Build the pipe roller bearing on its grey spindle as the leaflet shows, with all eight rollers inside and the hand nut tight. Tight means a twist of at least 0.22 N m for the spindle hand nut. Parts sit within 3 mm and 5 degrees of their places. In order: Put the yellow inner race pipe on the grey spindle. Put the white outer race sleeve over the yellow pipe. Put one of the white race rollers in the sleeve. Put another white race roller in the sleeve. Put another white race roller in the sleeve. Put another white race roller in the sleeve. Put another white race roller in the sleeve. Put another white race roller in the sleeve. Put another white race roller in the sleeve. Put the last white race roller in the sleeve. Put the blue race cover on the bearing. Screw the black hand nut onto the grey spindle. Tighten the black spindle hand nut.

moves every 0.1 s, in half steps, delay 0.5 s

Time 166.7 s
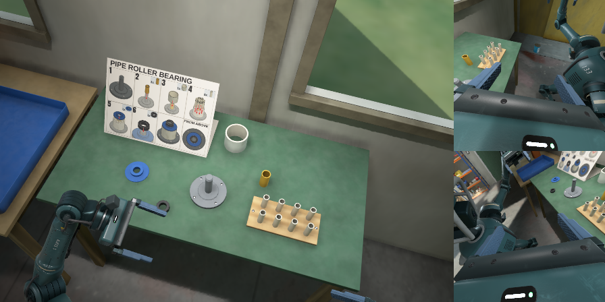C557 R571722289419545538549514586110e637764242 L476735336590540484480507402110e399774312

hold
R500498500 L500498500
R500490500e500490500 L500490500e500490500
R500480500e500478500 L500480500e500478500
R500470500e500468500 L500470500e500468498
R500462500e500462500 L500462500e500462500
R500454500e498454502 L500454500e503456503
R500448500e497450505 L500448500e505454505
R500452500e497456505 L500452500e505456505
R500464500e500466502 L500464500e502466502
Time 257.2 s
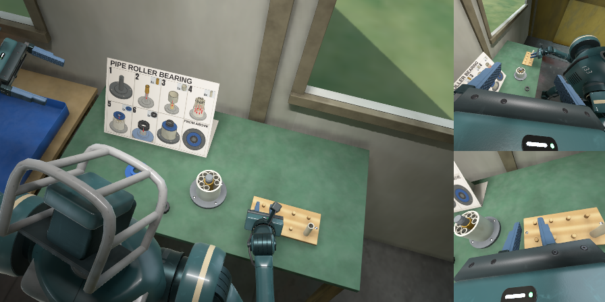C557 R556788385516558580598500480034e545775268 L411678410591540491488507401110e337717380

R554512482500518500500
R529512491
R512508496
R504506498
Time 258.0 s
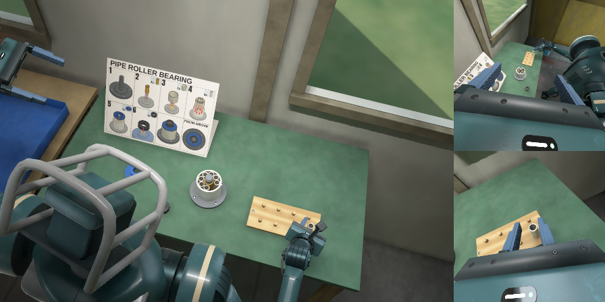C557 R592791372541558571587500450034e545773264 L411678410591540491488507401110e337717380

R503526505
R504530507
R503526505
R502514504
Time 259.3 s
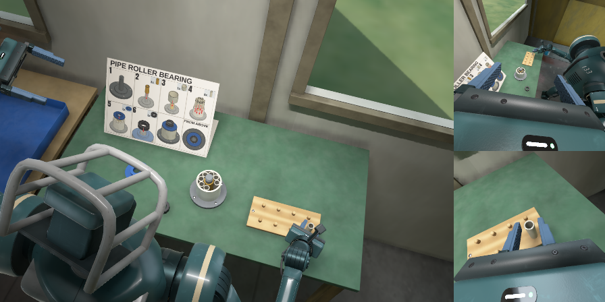C557 R593798373542558570586500449032e543775265 L411678410591540491487507401110e337717380

R500500500500500500504
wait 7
R498474501
R490450503500498500500
R461446516500486500500
R429458532500474500500e528478496
R407470539500466500500e530478500
R399478541500462500500e531482506
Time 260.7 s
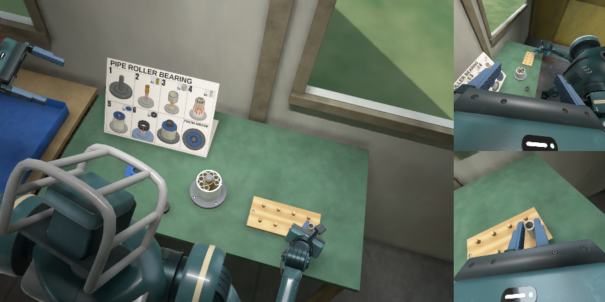C557 R593798373542558570586500449020e543775265 L411678410591540491487507401110e337717380

R396480543500462500500e531486515
R396478543501462502500e534486525
R395478541501462502500e536486533
R394480539500460500500
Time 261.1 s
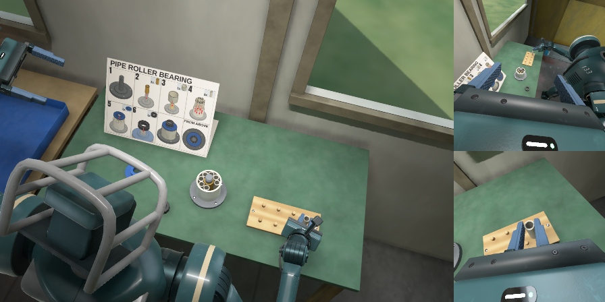C557 R585788377535558574591500458020e547772265 L411678410591540491487507401110e337717380

R394480539500460500500
R397478540500462500500
R397478540500464500500
R397480537501464502500
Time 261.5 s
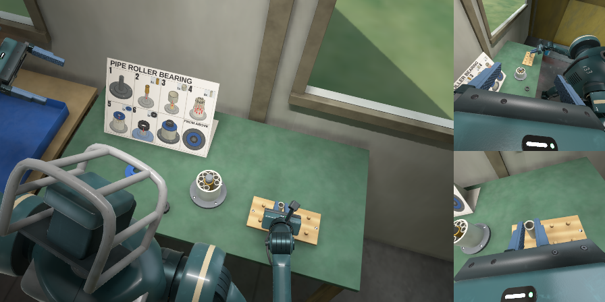C557 R563783386513558581599500484020e554769269 L411677410591540491487507401110e337717380

R397482537501464502500
R401484535500464500500
R418492529500468500500
R439502522501474502500
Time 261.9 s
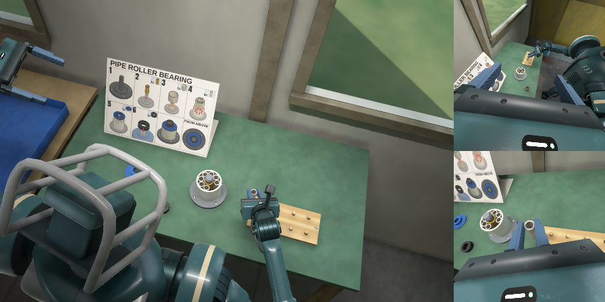C557 R541778395490558581599500512020e561767280 L411678410591540491488507401110e337717380

R465508512501484502500
R485510506
R495508503
R498504501
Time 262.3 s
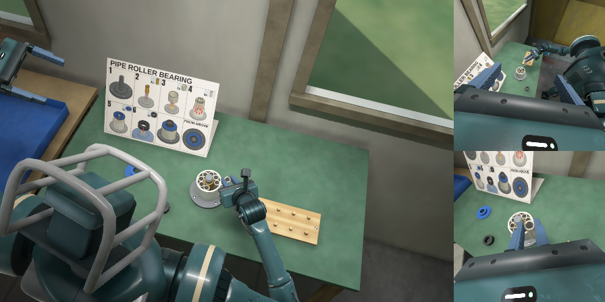C557 R519775403469558576592500538020e563770297 L411678410591540491488507401110e337717380

R500502500
hold
hold
R503508501
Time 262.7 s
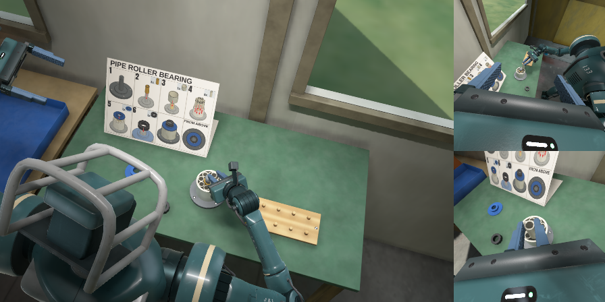C557 R510776406459557571587500549020e562772303 L411678410591540491487507401110e337717380

R503518501
R502522499
R500526500
R500540500
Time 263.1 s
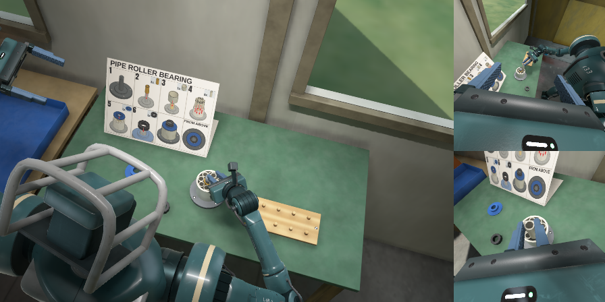C557 R510777406459557571587500549020e561772303 L411678410591540491487507401110e337717380

R500554500
R500552500
R500544500
R500526500
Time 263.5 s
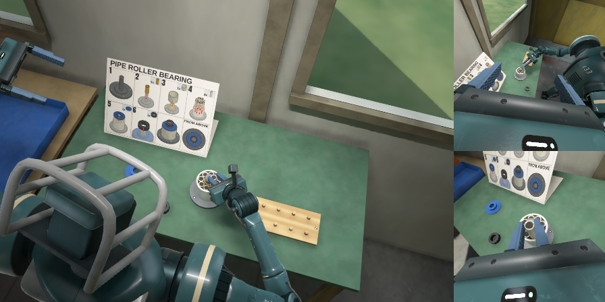C557 R510780406459557571587500549020e561772302 L411678410591540491487507401110e337717380

hold
hold
hold
R500500500500500500510 L508522511498496501460
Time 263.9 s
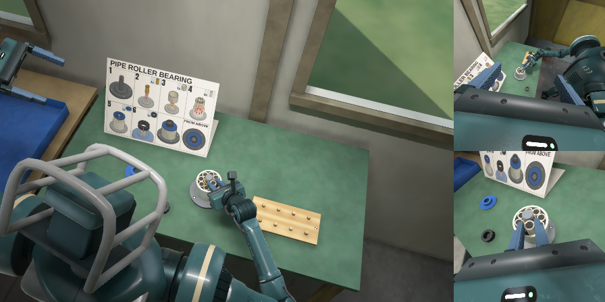C557 R510791406459557571587500550020e559774298 L411678410591540491487507401110e337717380

R502496499500500500508 L515548524499492503460
R509482488 L521572534499488503460
R522466477500502500500 L526588540497484504466
R547464477499514498500 L528596539497484504500
R572470482497526499500 L528598539497484504500
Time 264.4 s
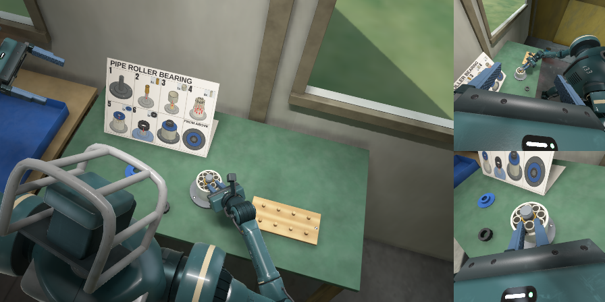C557 R510793406459557571587500549020e558775298 L411678410591540491487507401110e337717380

R587476489497532499500 L527600538496482505500
R592480493497534499500 L528602535496482505500
R595480494497536499500 L529602532498482505500
R595482494496536500500 L527602529498482505500
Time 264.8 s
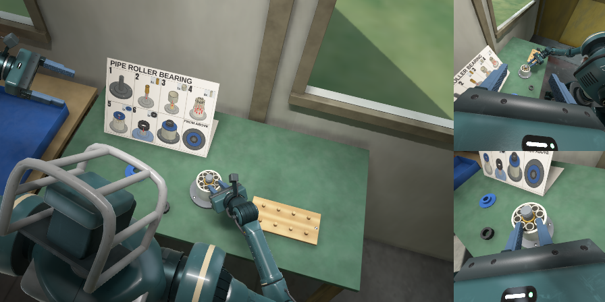C557 R512789404460557571587500549028e560772295 L415692416591542498496505400082e333721376

R595482494497536499500 L526602527497482506500
R589482493497534499500 L524602523496482505500
R570486494497528499500 L523604522497482504500
R550490496497520499500 L523606517498482505500
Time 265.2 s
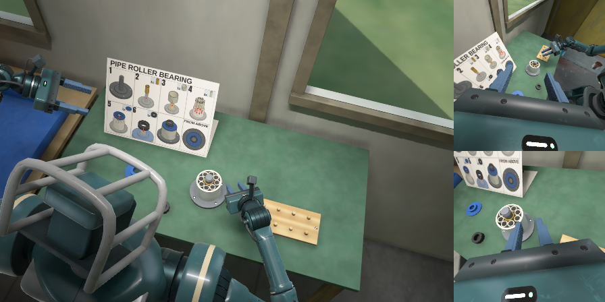C557 R530783401477559577596500529028e563768288 L422714424589545508508503400066e330725370

R527494499 L521606514497482506500
R509498500 L521606509497480506500e507518505
L520606507497480506500
L520606503496480505500
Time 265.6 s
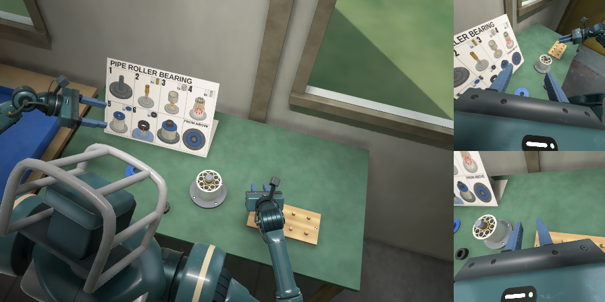C557 R550779399498561579600500503028e563767284 L428736430585549519521501402066e330729368

L518608499496480505500
L516606496498480505500
L516606491498480505500
L514602488498482505500
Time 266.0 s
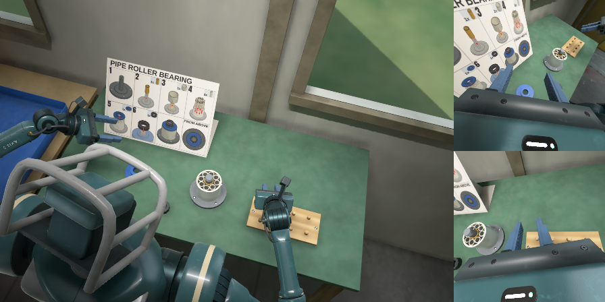C557 R557778398505562578600500494028e564767284 L432756432581552528532501405066e331734369

L509582491498486505500
L506560494497490504500
L502536499
L500518500
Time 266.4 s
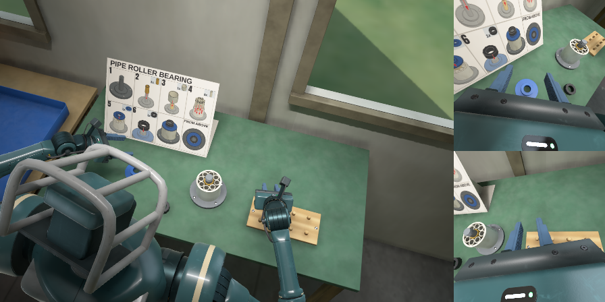C557 R557778398505562578600500494028e564767284 L436782432573556539547500412066e335742370

L498506501
hold
L500502500
hold
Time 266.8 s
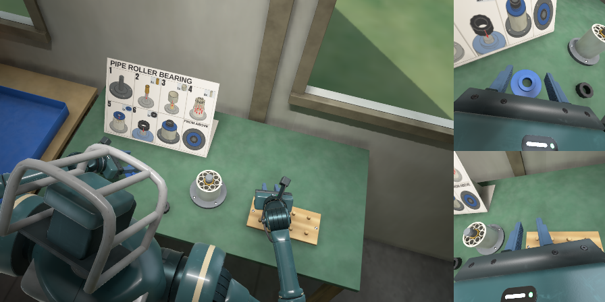C557 R557778398505562578600500494028e564767284 L439800430567559545556500417066e339754367

hold
hold
L499514494500502500500
L501528490
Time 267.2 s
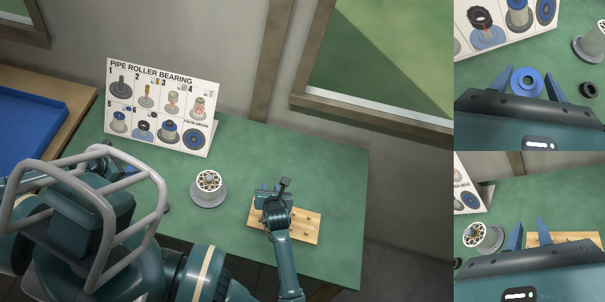C557 R557778398505562579600500494028e564767284 L439803430567559545556500417066e340755367

L504536495500502500500
L508534502
L507530505
L506526503
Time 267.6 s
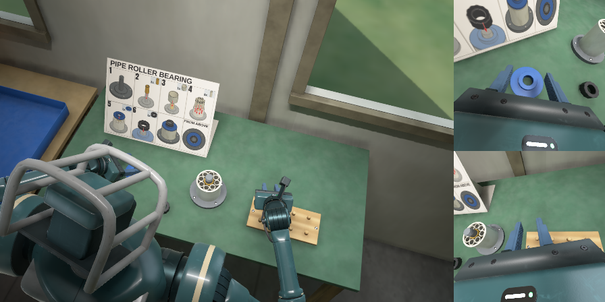C557 R557778398505562579600500494028e564767284 L439803430567559545556500417066e340755367

L504514503
hold
hold
L500500500500500500475
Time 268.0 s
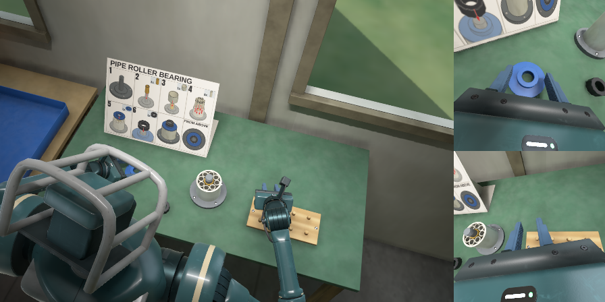C557 R557778398505562578600500494028e564767284 L440810429567559544555500417066e342758366

hold
hold
hold
hold
hold
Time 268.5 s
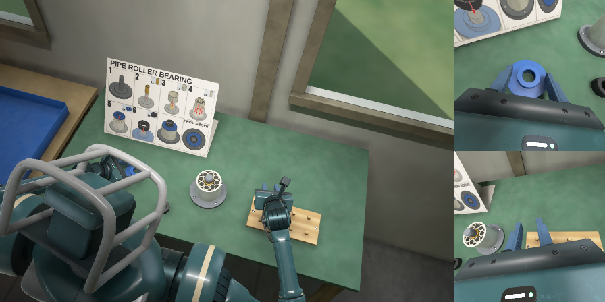C557 R557778398505562579600500494028e564767284 L440813430567559544555500417066e343760366

L500500500500500500493
L500500500500500500504
hold
hold
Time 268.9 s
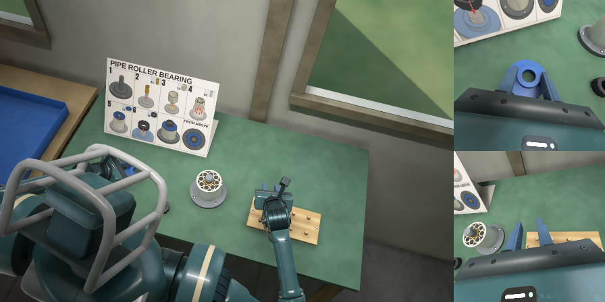C557 R557778398505562579600500494028e564767284 L440813430567559544555500417047e343760366

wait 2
L502474499
L508450498500502500500
L534436491500506500500
L561436483500510500500e520500528
L581440477501514502500e536510537
L590446474500516500500e549518540
L594448472500516500500e559520541
L592448473502516499500e562516544
